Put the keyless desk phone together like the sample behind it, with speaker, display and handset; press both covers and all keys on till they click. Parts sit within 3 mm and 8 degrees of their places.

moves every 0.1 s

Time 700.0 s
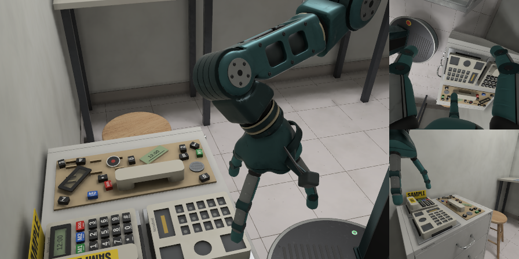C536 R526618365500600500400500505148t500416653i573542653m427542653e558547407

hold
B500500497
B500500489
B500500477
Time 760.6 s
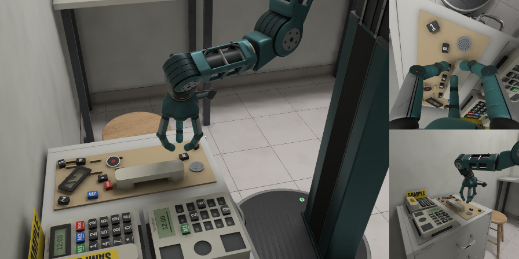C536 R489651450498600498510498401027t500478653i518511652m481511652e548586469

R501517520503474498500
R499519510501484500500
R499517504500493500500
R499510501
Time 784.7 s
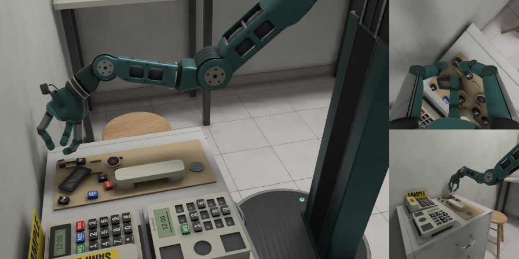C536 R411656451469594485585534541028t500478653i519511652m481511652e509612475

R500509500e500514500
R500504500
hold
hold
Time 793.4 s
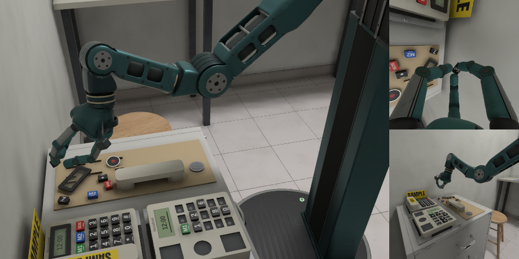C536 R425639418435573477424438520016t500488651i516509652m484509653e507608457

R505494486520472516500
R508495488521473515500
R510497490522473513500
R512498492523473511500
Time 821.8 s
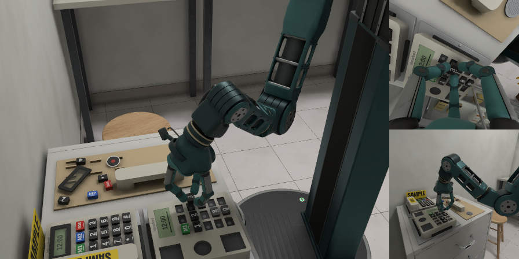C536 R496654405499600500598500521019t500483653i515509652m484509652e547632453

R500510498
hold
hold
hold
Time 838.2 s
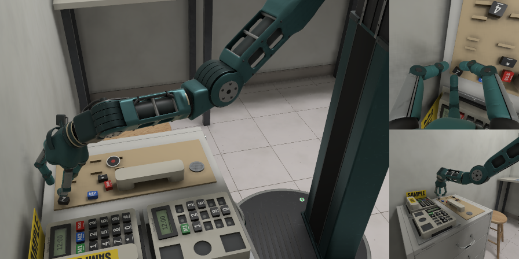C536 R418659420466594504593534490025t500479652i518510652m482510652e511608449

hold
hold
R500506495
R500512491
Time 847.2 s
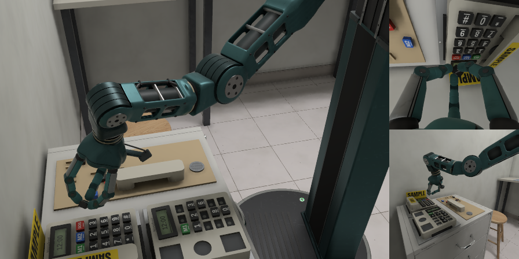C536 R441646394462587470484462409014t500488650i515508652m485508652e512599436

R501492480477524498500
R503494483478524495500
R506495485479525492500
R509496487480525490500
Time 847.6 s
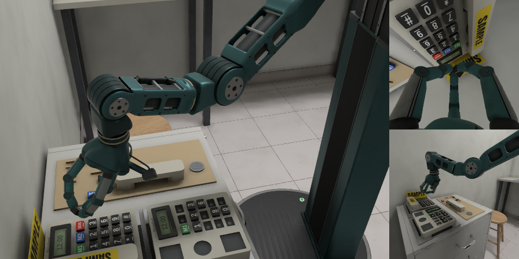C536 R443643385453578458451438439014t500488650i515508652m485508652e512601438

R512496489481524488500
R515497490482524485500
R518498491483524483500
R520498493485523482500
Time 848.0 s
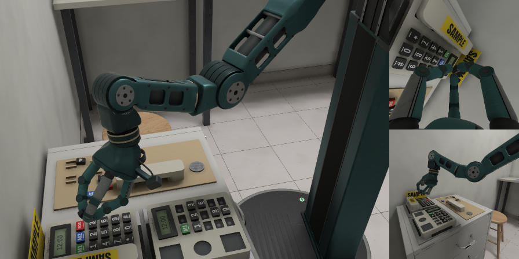C536 R449642380452575455423439480014t500488650i515508652m485508652e514605441

R523498495486522480500
R526499496487522478500
R529500499489521477500
R532501502491520475500
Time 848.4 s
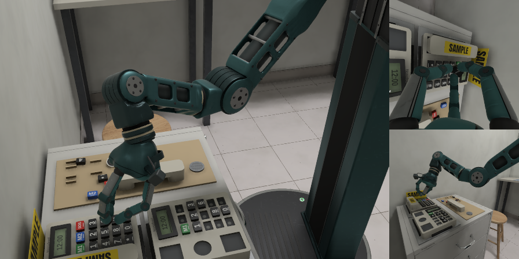C536 R461641379462580454408467519014t500488650i515508652m485508652e517611445

R537503506494520474500
R541505510497519473500
R545509515500519473500
R548513520503519474500
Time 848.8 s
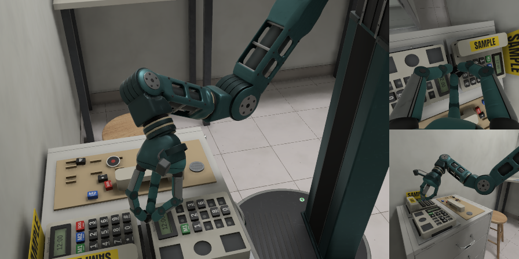C536 R479644383482589458412505548014t500488650i515508652m485508652e523620450

R550516523506519476500
R548516522508520477500
R543513516506524479500
R536509508504527482500
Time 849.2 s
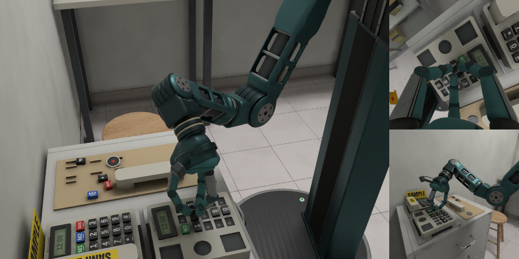C536 R498650391500594467434525570014t500488650i515508652m485508652e536630458

R529506501502528485500
R523506497501526487500
R514511497500518492500
R506515499500508497500
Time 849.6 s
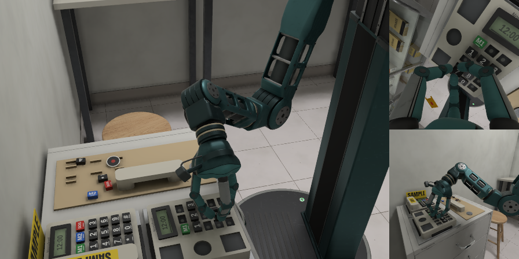C536 R511654390508594467475534591014t500488650i515508652m485508652e547635463

R502510500500503499500
R500503500
hold
R500500500
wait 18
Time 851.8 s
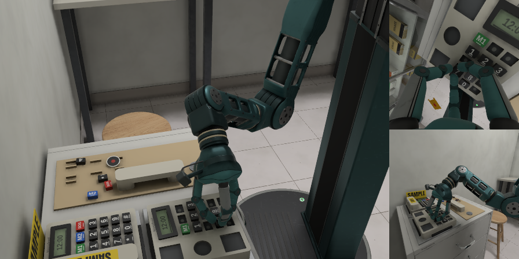C536 R511656390508594467477534591014t500488650i515508652m485508652e548636465

R500502500
R500504499501499501500
R500504500
R499503500500500500500
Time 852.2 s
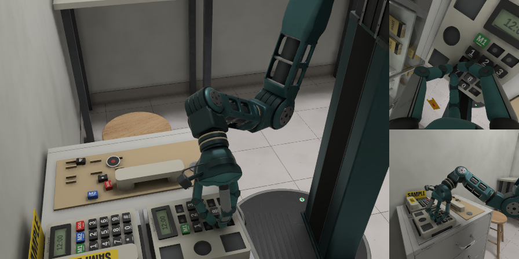C536 R511658390507594468476533591014t500488650i515508652m485508652e548636464

Rt500498501i496498498m504498498
R500501500t500494502i501500500m499500500
Rt500492502i503502500m497502500
Ri503502501
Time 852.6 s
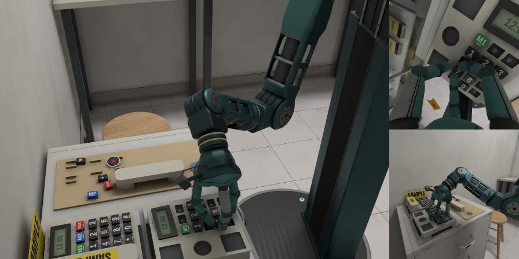C536 R511658390507594467477533591020t500482652i516509652m484509652e549636465

Rm497502501
Ri501501500m499501500
Rm499500500
Rt500499500
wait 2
R500495500
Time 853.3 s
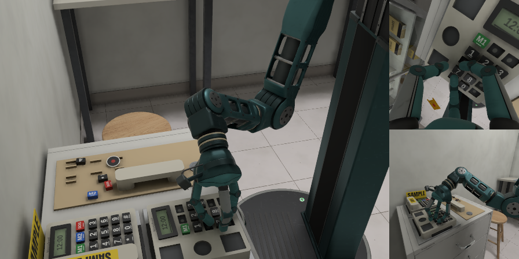C536 R511658390507594467477533591026t500479652i518510652m482510652e549636465

R500491500501500501500t500502500i498499500m501499500
R500494501506500502500t500504500i496498500m503498500
R500498501512500503500t500504500
R499500501514500503500t500504500i496498500m504498500
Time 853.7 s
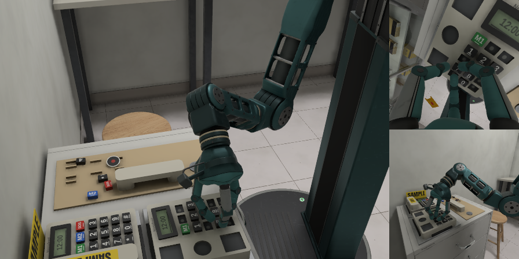C536 R511656391505597476476524594019t500482652i515509652m484509652e547635461

R499501501514500503500t500504500i496498500m504498500
R499501501514500503500t500504500i496498500m504498500
R499500502514500503500t500504500i496498500m504498500
R500500501509500502500t500504500i496498500m504498500
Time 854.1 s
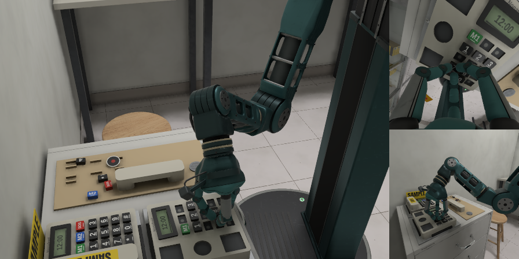C536 R511656392501600495475505597011t500486652i512507652m488507652e544631454

Rt500504500i496498500m504498500
R500502500t500504500i496497500m504498500
R500504501t500504500i496497500m504498500
R500505501t500504500i496498500m504498500
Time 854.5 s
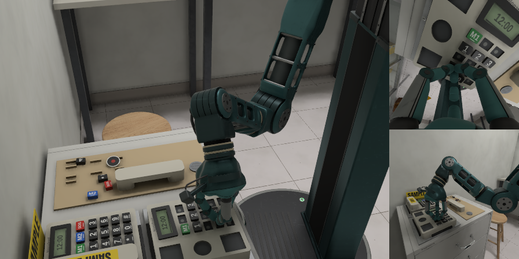C536 R511657392500600500475500597001t500491653i507504653m492505653e544631453

R500505500t500502499i497498498m503498498
R500507500500500500500t500506497i492495495m508495495
R500508500t500507497i491495495m509495495
hold
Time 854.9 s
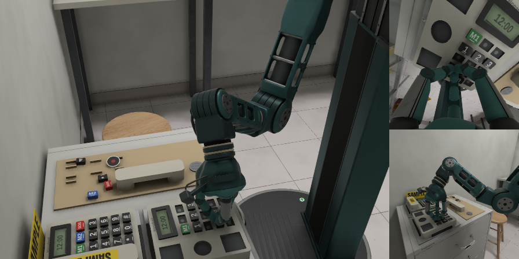C536 R510657392500600499475501597000t500492652i506504652m493504652e544631453

Rt500506497
hold
hold
R500497501t500504498i494497497m505497497
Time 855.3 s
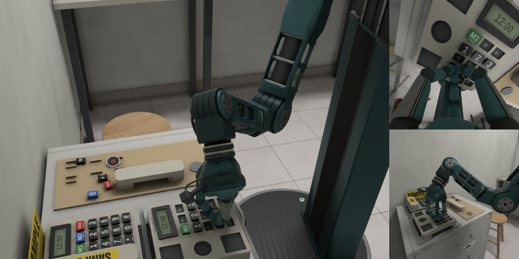C536 R510658392500600499475501597000t500493652i506504652m493504652e544631453

R498489503501501500500t500494499i504502499m496502499
R484484511501507500500t500483500i515508500m486508500
R470484524503513500500t500480500i518510500m483510500
R460490533504517501500m486508501
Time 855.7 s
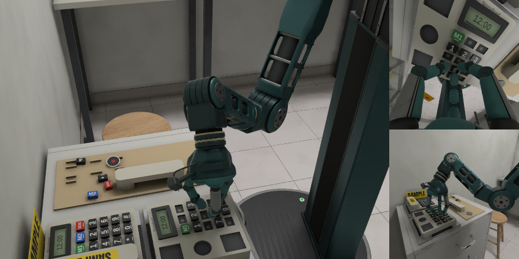C536 R504652398500600502485498599025t500477652i517510652m483510652e540630453

R454497536504520501500
R453500537505520501500
R453500537505520502500
R453500537505520503500
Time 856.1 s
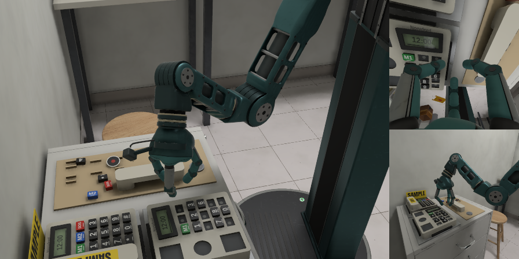C536 R486651413501600508512492599040t500471652i525514652m476514653e532628458

R453500537505520503500
R453500537505520504500
R453500537505520504500
R453500536505520504500
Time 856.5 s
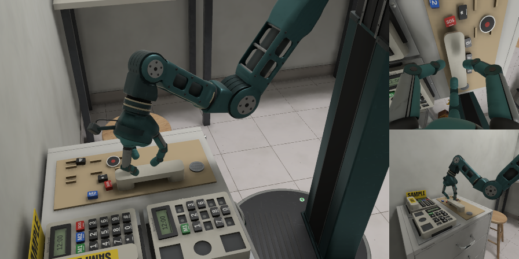C536 R466651430500599515542486590041t500471652i525514652m475514653e524624462

R453501536505519505500
R456506534504518505500
R463512529503515505500
R477516518502509503500
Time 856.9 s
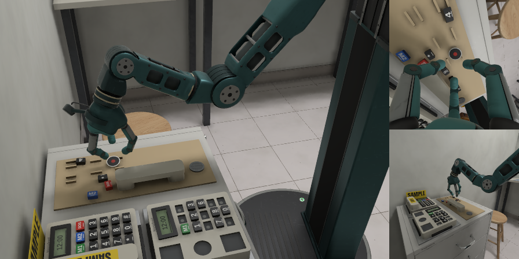C536 R445654447500598522568484571041t500471652i525514652m475514653e515619466

R491516506501504502500
R498510500
R501504499
hold
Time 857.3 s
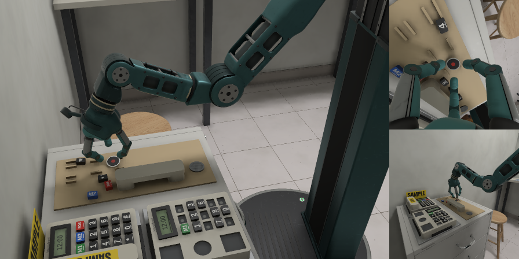C536 R442658449500597523571484568041t500471652i525514652m475514653e515620466

hold
hold
hold
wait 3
R502509501
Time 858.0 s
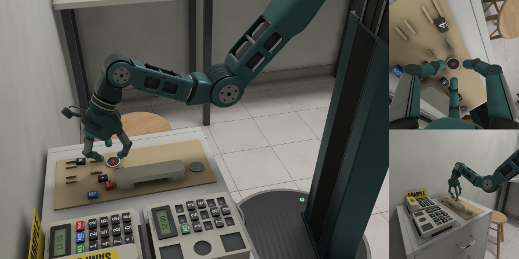C536 R442659449499597523571485569041t500471652i525514652m475514653e516620466

R504517503500499501500
R503517503
R501512501500500501500
R500507500
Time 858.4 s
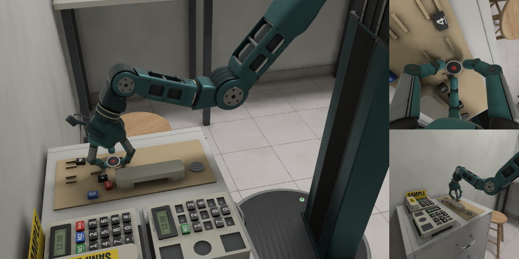C536 R444666450498597523571485569041t500471652i525514652m475514653e519622467

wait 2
Rt500502500i498499500m503498500
Rt500504500i496498500m505497500
Rt500504500i496498500
Rt500504500i496497500m505497500
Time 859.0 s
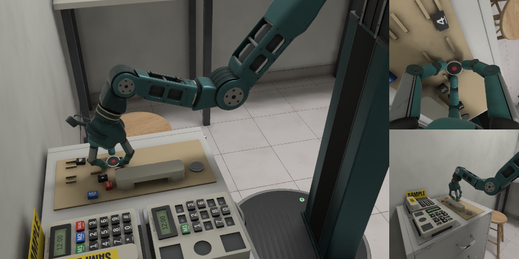C536 R443666450498597523571485569034t500474652i522513652m479512653e519622467

Rt500504500i496497500m505497500
Rt500504500i496497500m505497500
Rt500504501i499500500m501500500
Rt500504500
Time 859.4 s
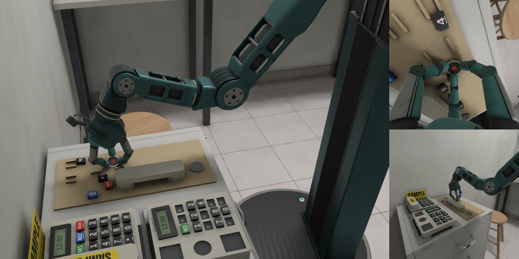C536 R444665450498597523571485569024t500479653i518511653m483510653e519622467

Rt500505500
Rt500506500
Rt500505500
Rt500501499i499499499m502499499
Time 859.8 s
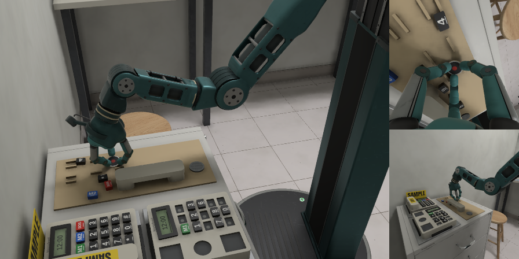C536 R443665450498597523571485569021t500485653i519511653m483510653e519622467

Rt500503498i494497498m506496498
Rt500505497i492496497m508495496
hold
hold
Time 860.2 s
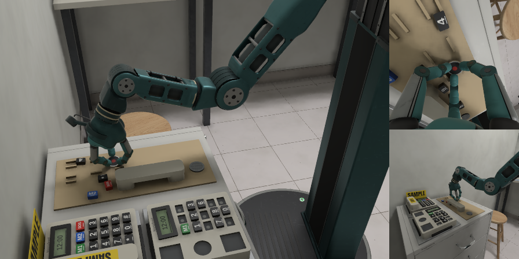C536 R443665450498597523571485569020t500485652i518510652m483510653e519622467

R500493500
R502483499
R508471491499496499500
R516466481498492498500
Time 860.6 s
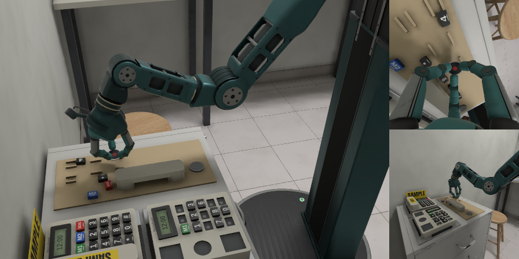C536 R446656447498598522568485572020t500485652i518510652m483510653e518622466

R525475469498488497500
R533488460497485496500
R536496456497483496500
R536499455496482496500
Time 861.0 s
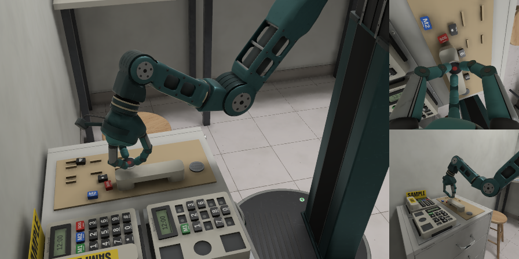C536 R460651429498598517548486587020t500485652i518510652m483510653e522623461

R537500455496482496500
R537500456496482496500
R537501456496482496500
R536501456496483497500
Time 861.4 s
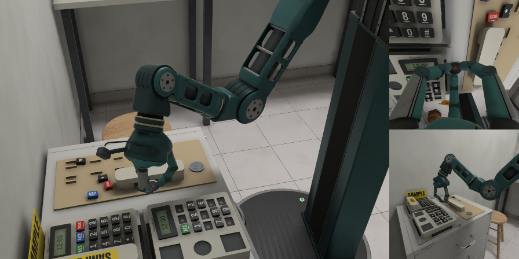C536 R476651409499599511522490597020t500485652i518510652m483510653e527624454

R537500456496483497500
R537500456496482497500
R536500456495482498500
R536500456495482498500
